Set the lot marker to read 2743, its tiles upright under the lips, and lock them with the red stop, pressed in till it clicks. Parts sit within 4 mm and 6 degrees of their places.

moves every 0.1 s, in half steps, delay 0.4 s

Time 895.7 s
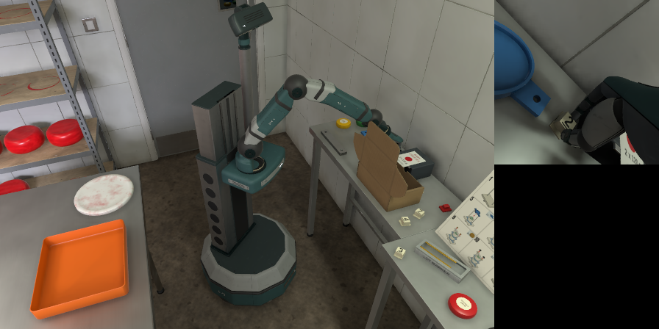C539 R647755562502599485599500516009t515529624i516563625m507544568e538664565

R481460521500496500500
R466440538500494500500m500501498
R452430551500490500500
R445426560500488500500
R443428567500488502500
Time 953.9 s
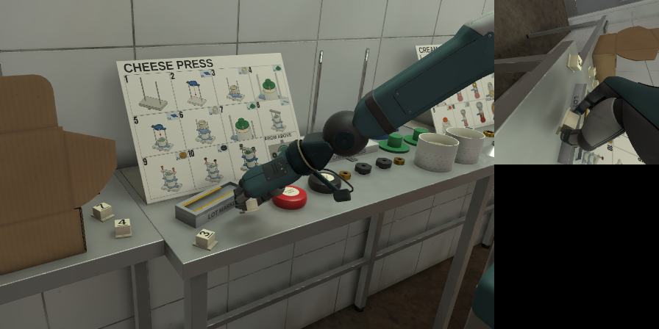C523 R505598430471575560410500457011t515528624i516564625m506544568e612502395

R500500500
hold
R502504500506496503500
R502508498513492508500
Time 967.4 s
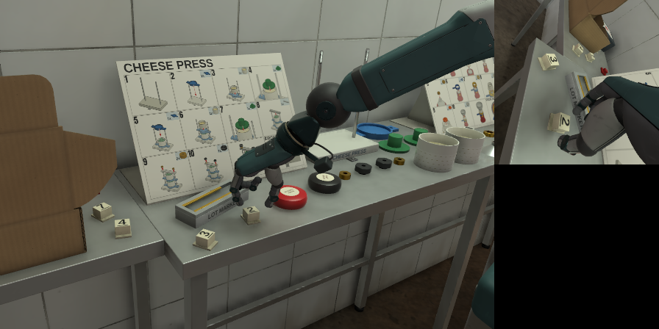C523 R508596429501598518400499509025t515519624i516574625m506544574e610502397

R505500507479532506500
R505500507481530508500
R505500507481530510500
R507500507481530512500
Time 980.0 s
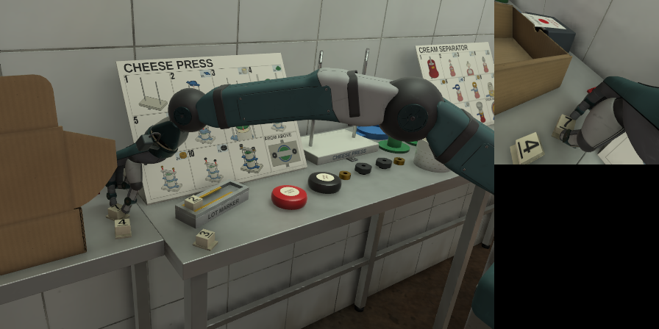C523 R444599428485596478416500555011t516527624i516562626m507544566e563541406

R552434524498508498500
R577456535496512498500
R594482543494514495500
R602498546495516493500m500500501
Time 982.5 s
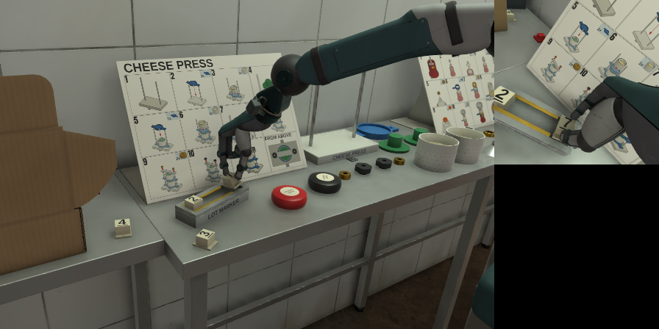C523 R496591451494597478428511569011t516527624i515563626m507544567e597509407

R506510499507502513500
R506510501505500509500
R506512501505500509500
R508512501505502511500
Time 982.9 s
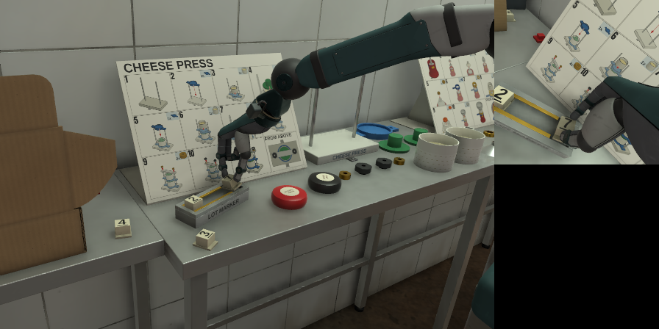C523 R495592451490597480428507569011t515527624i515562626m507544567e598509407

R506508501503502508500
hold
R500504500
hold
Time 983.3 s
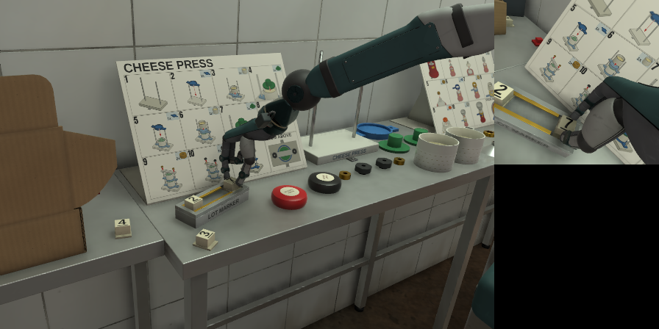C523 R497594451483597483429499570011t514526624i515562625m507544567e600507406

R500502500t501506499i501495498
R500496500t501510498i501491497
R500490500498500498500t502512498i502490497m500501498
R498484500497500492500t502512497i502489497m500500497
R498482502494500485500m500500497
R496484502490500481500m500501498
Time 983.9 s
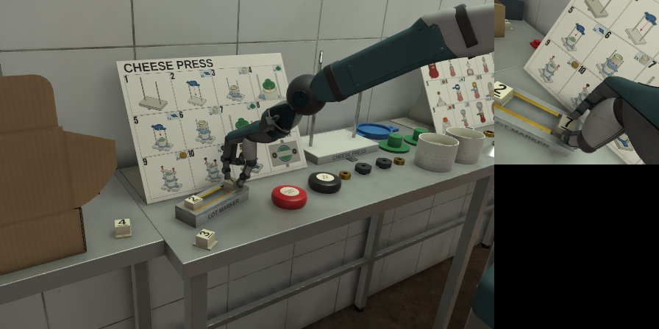C523 R497594451481597484429498570010t515527624i515562625m507544567e601507406

R496486502490500483500
R496490500493500489500
hold
hold
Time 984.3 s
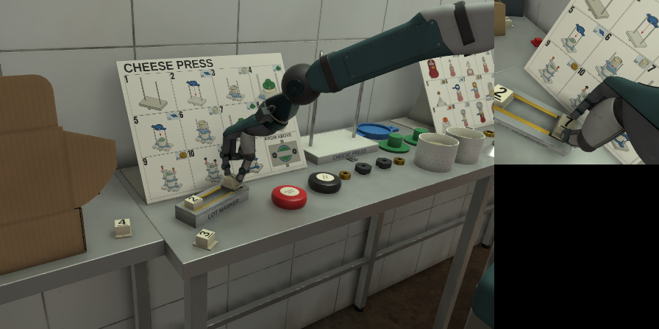C523 R497591451490597480429507570010t515528624i516562625m507544564e599508406

R500500500500500500500
Rt501509498i501490497m500500499
R500508500500498500500t501507498i501491497
R498514502502496498500t501506499i501493498
R496512504t501505499i501494499
R496506504502498502500i501495499m500499501
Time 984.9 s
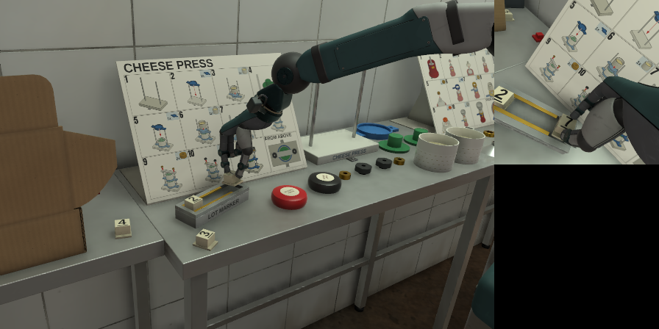C523 R496590451494597477430513570010t515528624i516562625m507545563e598509407

R502508500505500511500i500495499m500499502
R506512497508502517500t500505499i500496499
R508512497510502519500m500500502
R506512497508500517500t501504499m500500502
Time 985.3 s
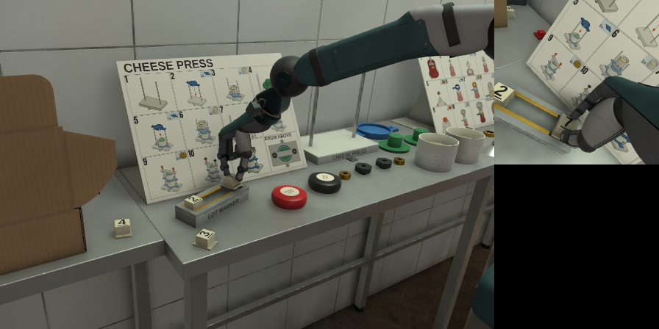C523 R496592451496597478428512569011t516527624i516562626m507545563e596510408

R504506496505500511500
R502504498m499500502
hold
R500502500500500500500
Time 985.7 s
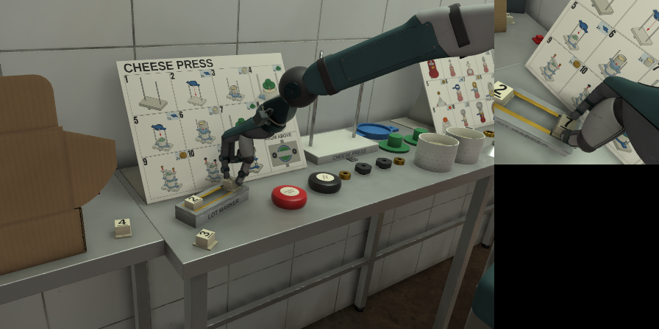C523 R496594451484597483428501569011t515527624i515562626m507544565e600507406

hold
Rt501506499i501495498
R498504500t501510498i501491497
R496504498t501512498i501489497m500500498
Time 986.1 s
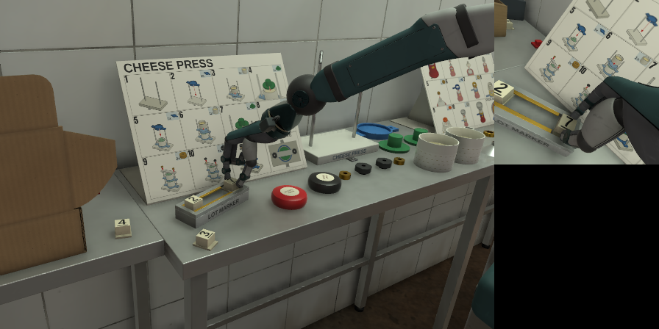C523 R497594451481597485428497569011t516527624i516562625m506544567e601507405

R493504491500498500500t501512497m500500497
R486504482i502489497
R470504462496498504500t502511497m500501498
R454502443491500507500
R447502434491500509500
R449500436491500509500
R463500454493500507500
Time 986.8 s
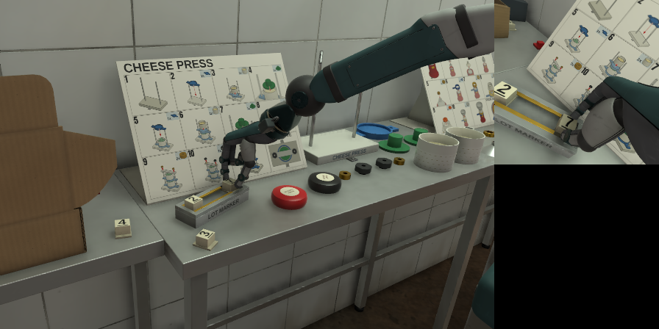C523 R495594448481597484427497569010t515528624i515562625m506544564e600508405

R479502472
hold
hold
R498500496500500500500
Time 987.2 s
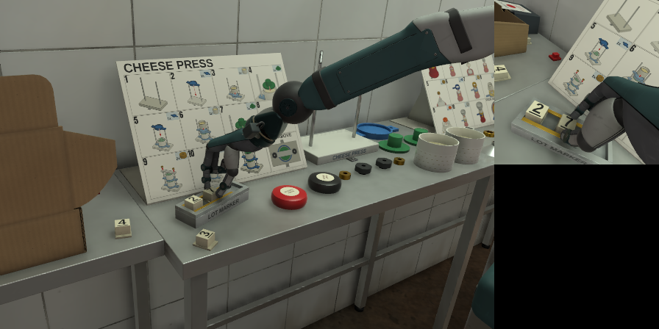C523 R485594436475594478427497569010t515528624i516562625m506545563e596509403

hold
Rt502508498i501492497
R498498498t500503499i500497499
R498496498t500499500i500501500
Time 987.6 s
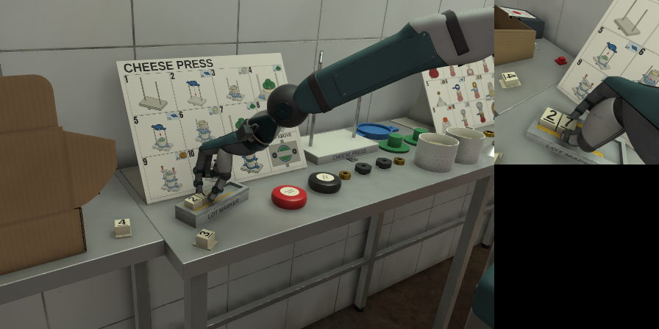C523 R483594434474594477427497569010t515528624i516562625m506545563e595509402

R498492498t500497500i500503500
R502490502t500495500i500505500
R519490514500504500500t501490500i500512500m500498503
R539492529500506498500t501494500i500509500m500499503
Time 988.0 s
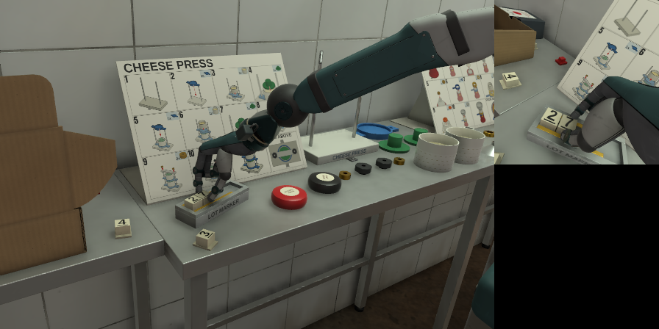C523 R483594434474594477427497568011t515527624i515563625m506545563e595509402

R561488547500510496500m500498508
R578486559502512496500m500499507
R587486566502516496500m500500506
R589488568500516496500m500501503
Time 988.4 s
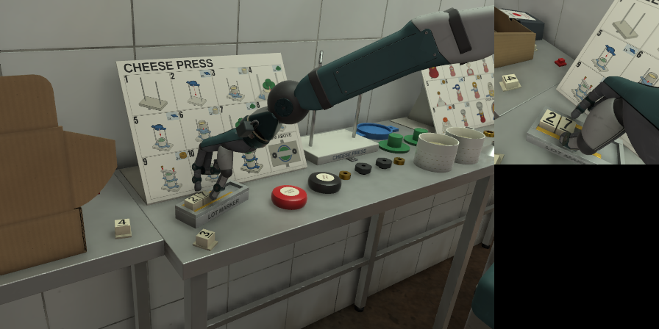C523 R485592435474594477428497570023t515520624i515572625m506544565e598508402

R587488570501516494500m500501502
R589486570501516494500
R589486570500518496500
R585488568500518496500
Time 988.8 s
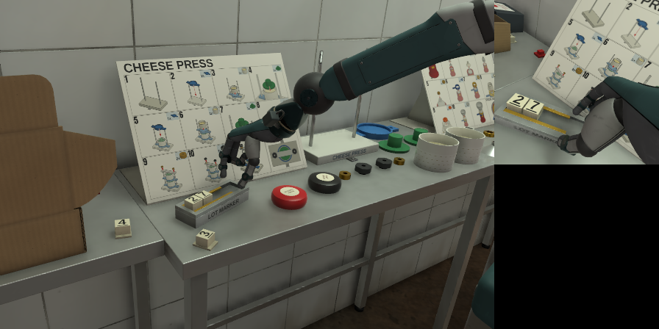C523 R501590447474595480435498576025t515519624i515574625m506543573e609503402

R570490556500514496500
R552492542500510496500
R529496525500506498500
hold
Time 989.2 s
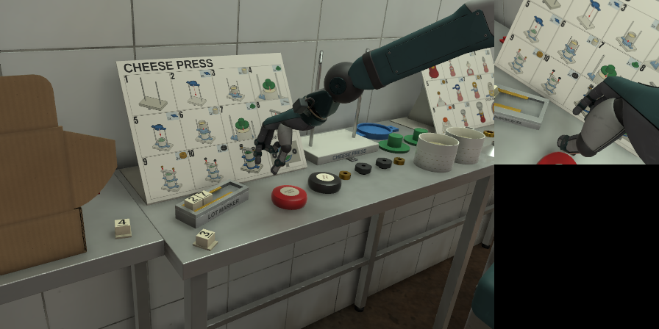C523 R518587460474595484445499583025t515519624i515574625m506544574e617501401

R504500504
hold
hold
hold
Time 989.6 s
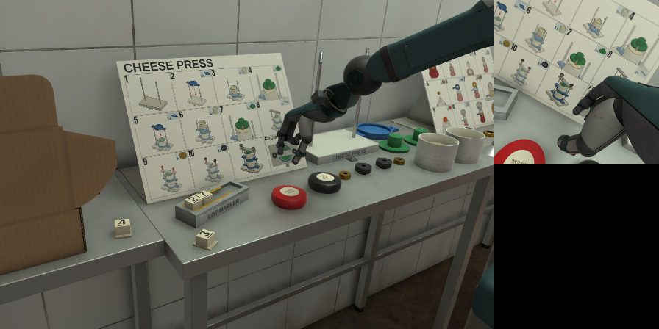C523 R527586467475596486450500587025t515519624i515574625m506544574e620500400

hold
R502500502
hold
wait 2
B502500499
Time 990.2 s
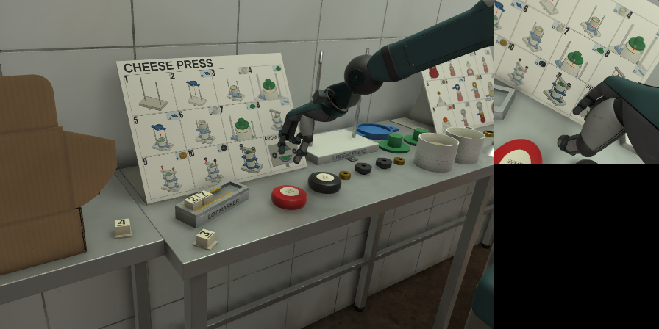C523 R528586468475596486451500587025t515519624i515574625m506544574e620500400

B508500498
B518500496
B529500494
B539500492
B547500490
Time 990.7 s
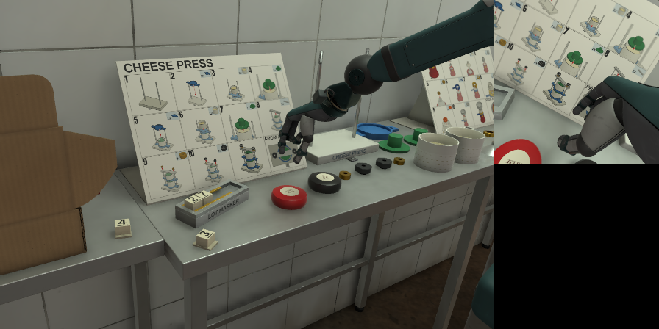C523 R527586468475596486451500587025t515519624i515574625m506544574e619500400

B554499489
B561499487
B567499487
B570499488
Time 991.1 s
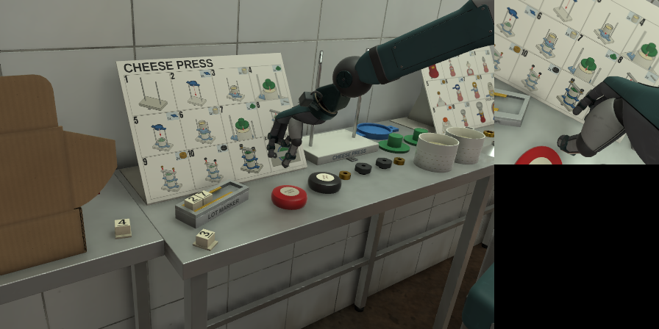C523 R518586459475596486452500588025t515519624i515574625m506544574e609500390

B572499487
R500500500500500500500 B573499487
B573499486
R500500500 B571499486
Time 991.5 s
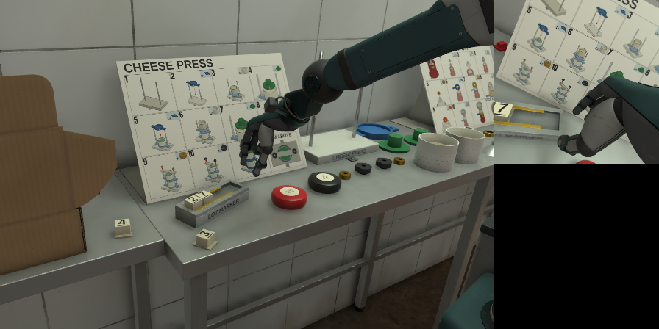C523 R500586446474596487456500590025t515519624i515574625m506544574e589500373

B567499487
B562499489
B556499490
B549500492
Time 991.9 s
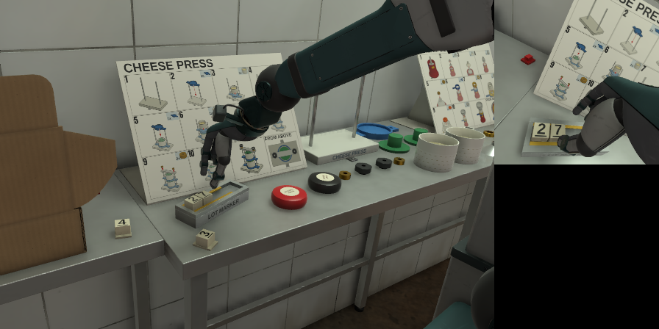C523 R480586431474596488459500591025t515519624i515574625m506544574e566500355

B541500493
B531500494
B521500495
B511500498
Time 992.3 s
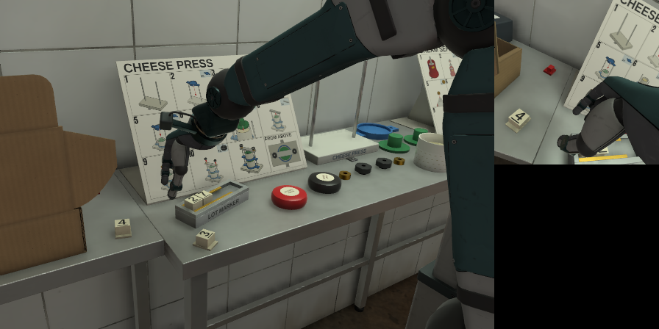C523 R464586420474596489462500593025t515519624i515574625m506544574e548500342

hold
hold
hold
hold
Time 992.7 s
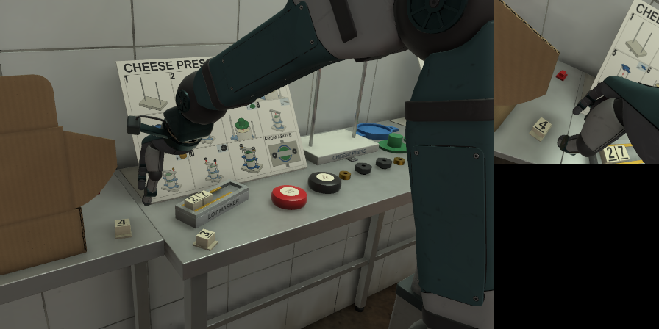C523 R458586416474596490463500593025t515519624i515574625m506544574e540500336

R489520495497504506500t500504500i500495500
R479542490495508509500
R469558487494508513500t500504500i500495500
R469560487496508514500t500503500i500495500
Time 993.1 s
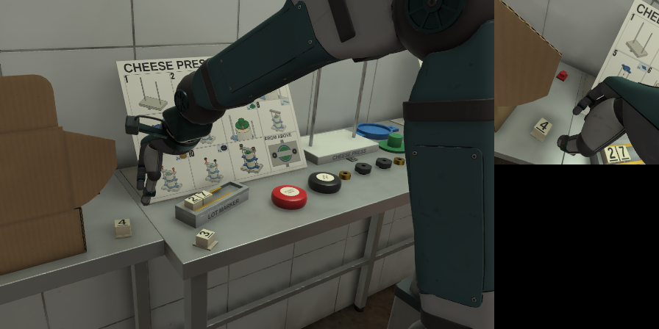C523 R458586416473596490463500593025t515519624i515574625m506544574e540500336

R477546491t499503500i499495500
R487528494500502504500t499503500i499495500
R494510497500500502500t500503500i500495500
R498502498t500503500i500494500
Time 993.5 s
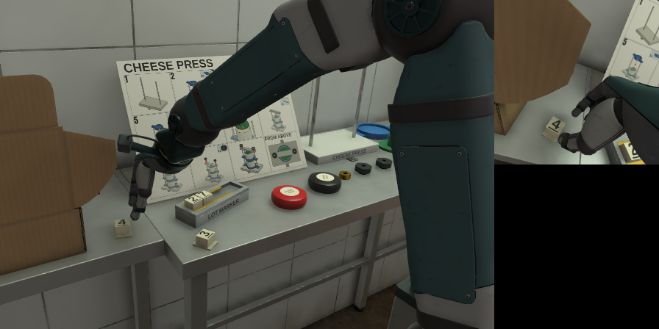C523 R452596414465593488468500595018t516523624i516569625m506544574e535502340

Rt500503500i501494500
Rt500501500i500497499
Rt501506499i501494498m500500499
Rt501511497i502490496m500500497
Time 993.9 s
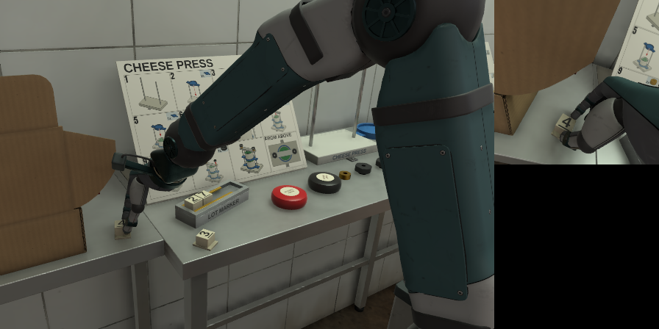C523 R450599413463592488469500595012t515526624i515563626m506544574e533503342

Rt501512497
Rt501513497i502489497m500500497
Rm500500497
Rm500500497
